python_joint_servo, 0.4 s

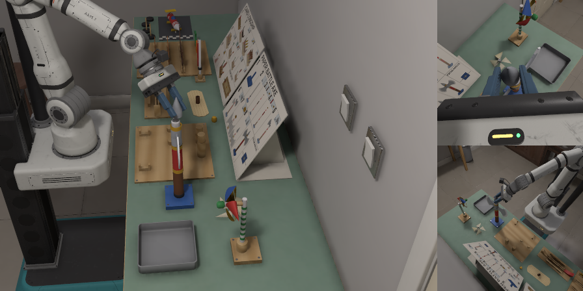R joints 26 -18 131 -29 28 -139, 409 -228 336, 48 -49 -73, -72 -70 0, 31. Torso joints 397. Base. Camera 392 -1467 1167, 9 78 -61, 99 -10 1
arm.servo_j([0.457, -0.307, 2.291, -0.513, 0.483, -2.423])
arm.gripper.move(0.031)
torso.move(0.397)
base.move(0.000, 0.000, 0.000)

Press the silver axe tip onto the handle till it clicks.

arm.servo_j([0.481, -0.296, 2.335, -0.542, 0.425, -2.401])
arm.gripper.move(0.025)
